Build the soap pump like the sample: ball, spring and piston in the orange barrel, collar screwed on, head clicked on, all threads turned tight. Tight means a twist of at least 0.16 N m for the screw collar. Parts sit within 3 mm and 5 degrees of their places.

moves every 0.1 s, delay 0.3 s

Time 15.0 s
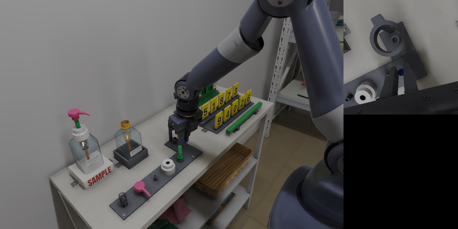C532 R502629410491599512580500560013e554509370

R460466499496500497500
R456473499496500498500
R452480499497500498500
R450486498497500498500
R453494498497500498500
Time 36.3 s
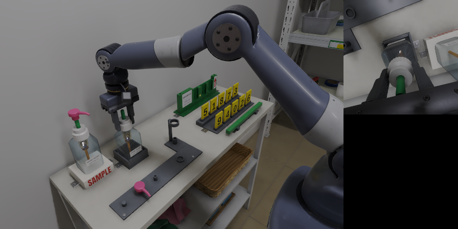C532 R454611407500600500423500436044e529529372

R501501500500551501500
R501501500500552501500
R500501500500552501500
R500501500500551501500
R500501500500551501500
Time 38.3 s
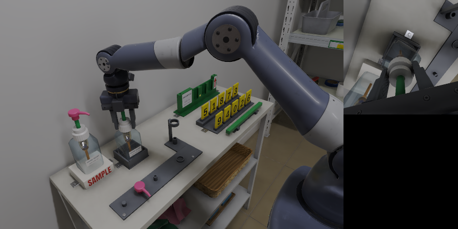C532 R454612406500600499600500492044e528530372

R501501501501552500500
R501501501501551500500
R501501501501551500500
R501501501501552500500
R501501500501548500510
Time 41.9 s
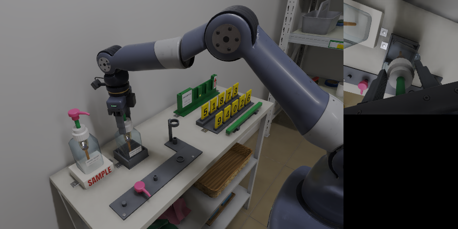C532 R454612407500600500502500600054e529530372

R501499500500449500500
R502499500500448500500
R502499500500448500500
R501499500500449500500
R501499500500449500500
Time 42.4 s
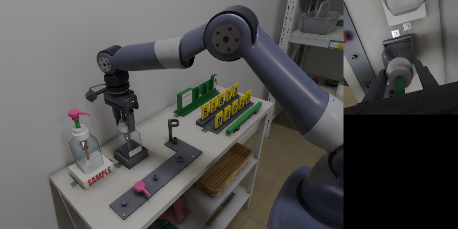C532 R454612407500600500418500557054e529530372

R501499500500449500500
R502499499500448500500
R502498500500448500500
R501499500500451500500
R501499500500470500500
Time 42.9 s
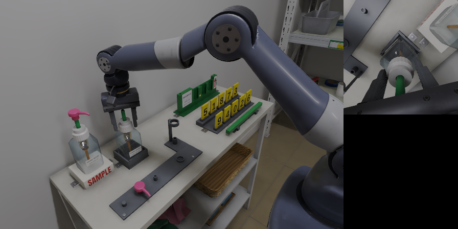C532 R454612407500600500407500464054e528530372

R501499500500490500500
hold
R501499500500500500497
hold
R501499500500500500497
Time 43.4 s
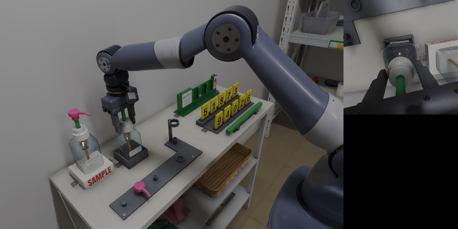C532 R454612407500600500441500420054e528530372

hold
R502499500500500501497
hold
R501499500500500500497
hold
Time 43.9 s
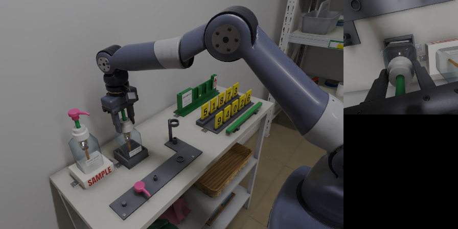C532 R454612407500600500441500420046e528530372

R501499500500504500500
R502500500500522500500
R502500500500541500500
R501500500500549500500
R501500500500551500500
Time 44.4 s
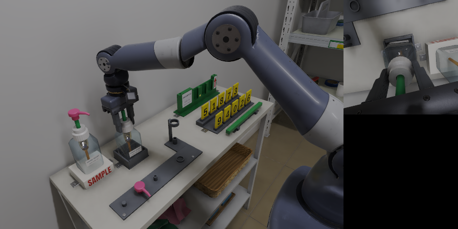C532 R454612407500600500435500424045e528530372

R501500499501552501500
R501500499501551501500
R501500500500552500500
R501500500500552500500
R501500500500552501500
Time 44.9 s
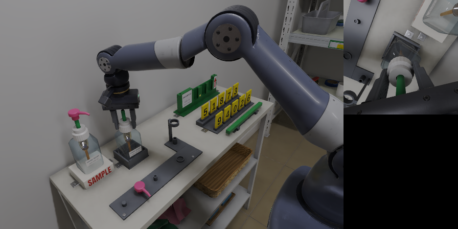C532 R455612407500600500400500508045e529530372

R501500500500552501500
R500500500500551501500
R500500500501551500500
R500500500501552500500
R500500500500552501500
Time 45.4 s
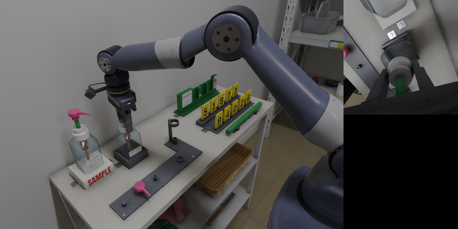C532 R455612407500600500451501587045e529530372

R501500501500552501500
R501500501501551501500
R501500500501551500500
R501500500500551500500
R501500500500552501500
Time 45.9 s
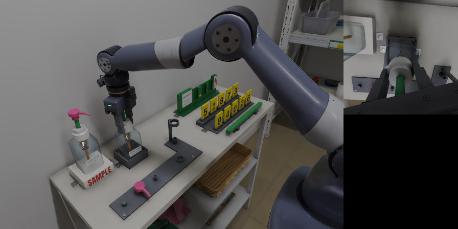C532 R455612406500600499546500589045e528530372

R501500500501551501500
R501500500501551500500
R501500501500552500500
R501500501500552501500
R501500501500552501500
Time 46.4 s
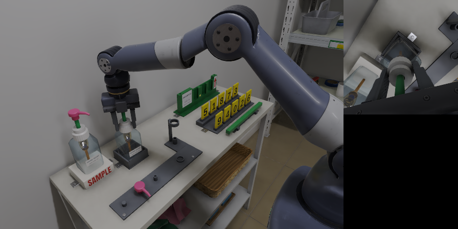C532 R455612406500600500599500512045e529530372

R501500500501552500500
R501500500501551500500
R501500500501552501500
R501500501500552501500
R501500501500552501500
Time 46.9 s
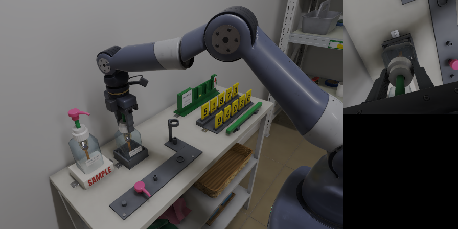C532 R454613406501600500565500424045e528530372

R501500500501549500509
R502500500501529500500
hold
R501498500500502501500
hold
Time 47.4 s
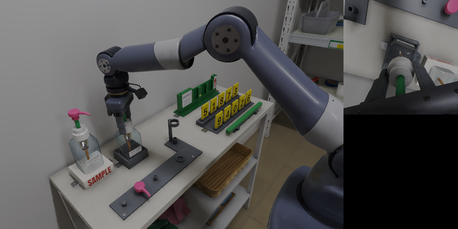C532 R454613406501600500478500402052e528530372

hold
R502499500500479500500
R501499500500459500500
R501499500500453500500
R501499500500452500500
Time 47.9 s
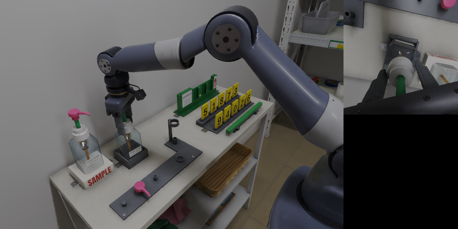C532 R454613407500600500479500402054e528530372

R501499500500452500500
R501499500500453500500
R501499500500453500500
R501499500500453500500
R501499500500452500500
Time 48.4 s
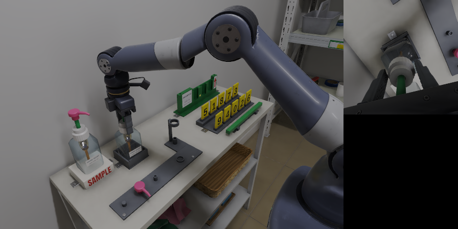C532 R454613407500600500563500423054e528530372

R501499500500452500500
R502499500500453500500
R502499500500453500500
R501499500500453499500
R501499500500456499500
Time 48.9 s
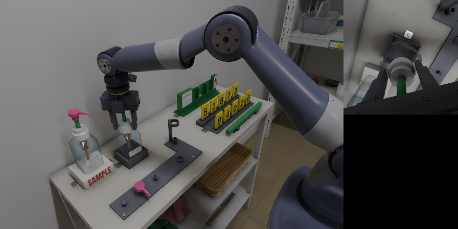C532 R454613407500600500600500502054e528530372

R501499500500473500500
R501499500500490500500
hold
R501499500500500500497
R502499500
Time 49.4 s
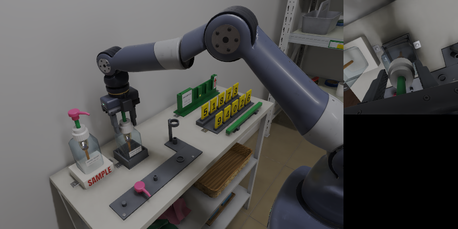C532 R454613407500600500575500566054e528530372

R502499500500500501497
hold
R501499500500500500497
hold
R501499500500500500497
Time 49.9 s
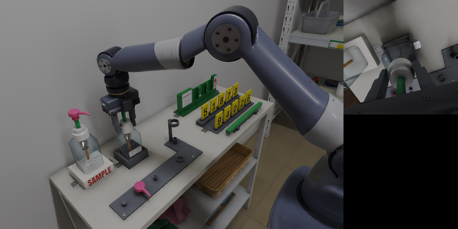C532 R454613407500600500575500566049e528530372

hold
R501499500500504500500
R501499500500521500497
R501499499500538500500
R501500499500545501500
R501500499500548501500
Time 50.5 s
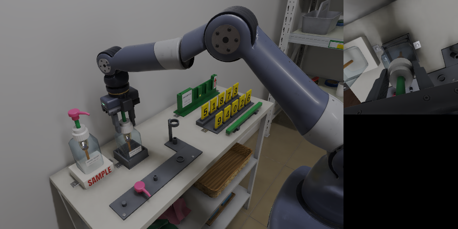C532 R454613407500600500576500564045e528530372

R501499500500548501500
R501499500500548501500
R500500500500547501500
R500500500500548501500
R500500500500548501500
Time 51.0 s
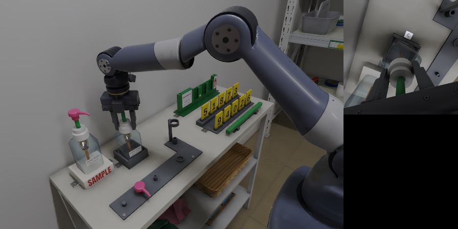C532 R455613407501600500599500487045e528530372

R500499500501547501500
R501499501501548501500
R501499500501549501500
R501499501501549501500
R501499501500545501500
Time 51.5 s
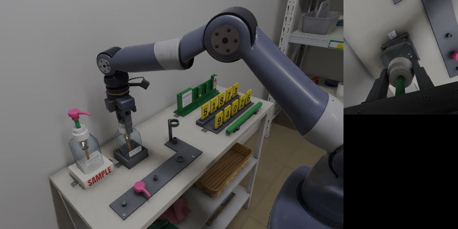C532 R454613406501600500552500415046e528530372

R501499501500529500500
hold
R501499500501502500500
hold
hold
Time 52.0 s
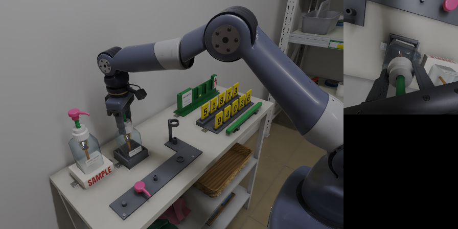C532 R454613407500600499477499403046e528530372

R501499500500501500511
hold
hold
hold
R501497500
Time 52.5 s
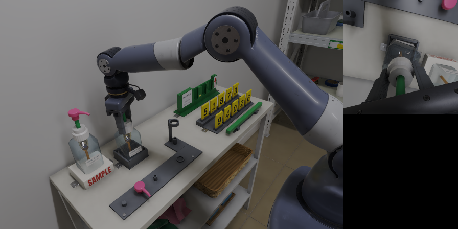C532 R454613407500600500476500403048e528530372

R501485500
R502471500500497500500
R502464498500481500500
R503463496500463499497
R505466489500456499500
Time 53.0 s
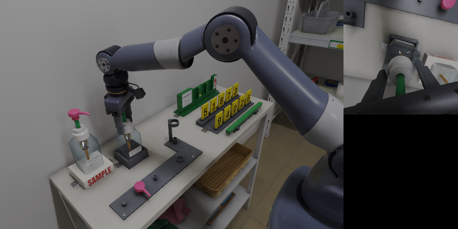C532 R454611407501600500475500403056e528530372

R507473481500455499500
R510487473500454499500
R511504468500454499500
R511516468501455499500
R510521471501455499496
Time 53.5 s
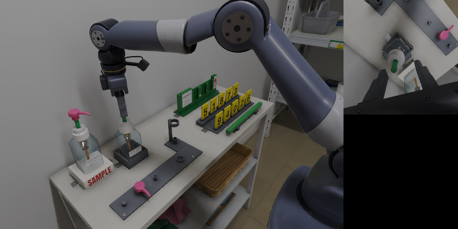C532 R456593402501600501537500407053e533523368

R509524473500454499500
R509526475500454499496
R508527476501454500500
R508527476501455500500
R508528477501455500500
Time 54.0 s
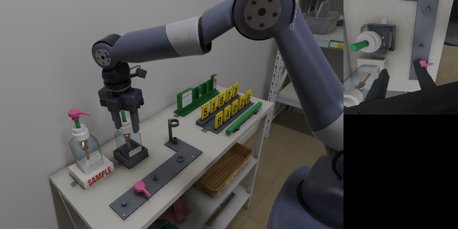C532 R461601385501600503595500470049e538516359

R507529478500455501500
R507530479500459501500
R507530480500466500500
R505525485500481500500
R504520490
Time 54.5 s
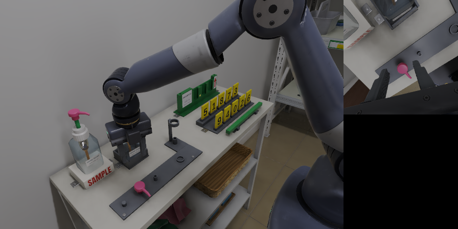C532 R465617372497600505585500553048e538514354

R503511495500499500500
R501503499
hold
hold
R501510500500504500497
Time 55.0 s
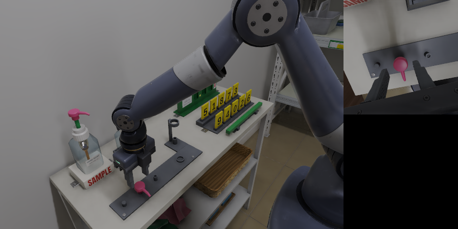C532 R468630365496600504563500578048e535517352

R501520500500508500500
R501522501
R501517501500502501497
R501509500
hold
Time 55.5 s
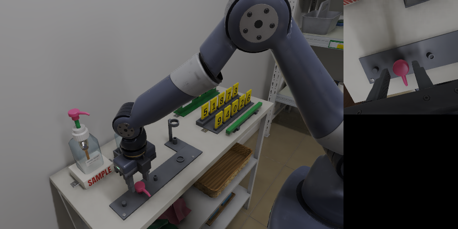C532 R467636365496600504568500573045e532519352

hold
R501499500500500500481
hold
hold
hold
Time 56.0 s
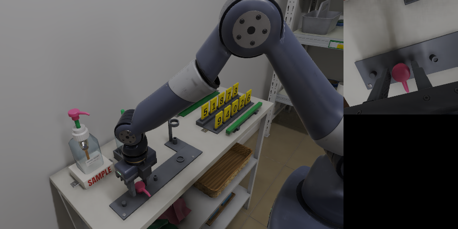C532 R467639365496600504569500573037e530521352

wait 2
R502490501500500500490
R501480502
R499468508
R496460516499501499500
R495457524499502499500
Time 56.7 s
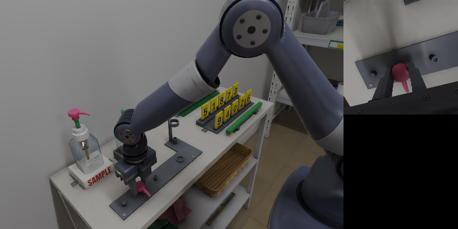C532 R467638365496600504569500573030e531521352

R494458528499502499500
R493460529499502499500
R492462530
R492462532499501499500
R492463532499502499500
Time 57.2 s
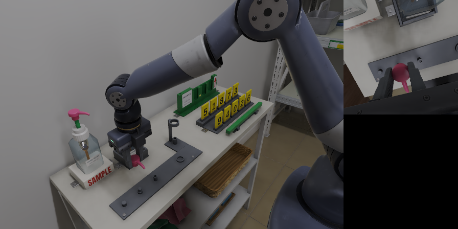C532 R465617375497600503570500571029e537515355

R491464534499502499500
R491466535499501499500
R492472533499501499500
R492478530
R494492522500501500500
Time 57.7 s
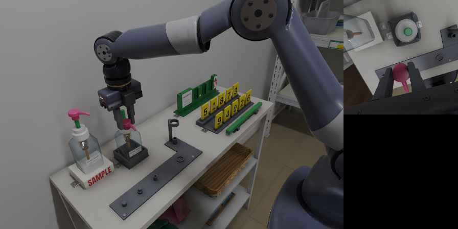C532 R459597392499600501572500569029e537518363

R497504515
R499505507
hold
hold
R501504500500500502500
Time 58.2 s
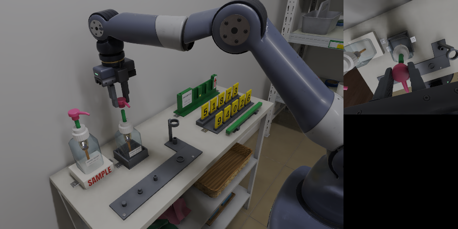C532 R454589406500600500573500568029e531526371

R500509501499500503500
R501510501
R501509500500500501500
R501507499500500501500
R502509500
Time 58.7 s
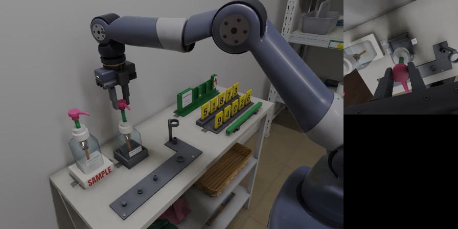C532 R454592407498600499573502568029e532526371

R502512500
R501512500
R501515500
R501517500
R501515500
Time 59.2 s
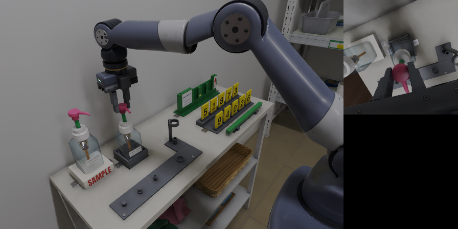C532 R454595407496600499573503568029e532525371

hold
hold
R501508500
R501503500
R501497500
R502492500
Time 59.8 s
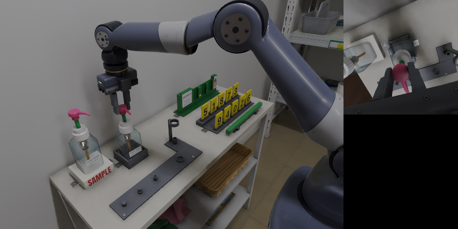C532 R454596407496600499573503568029e532526371

R502492499
hold
hold
hold
hold
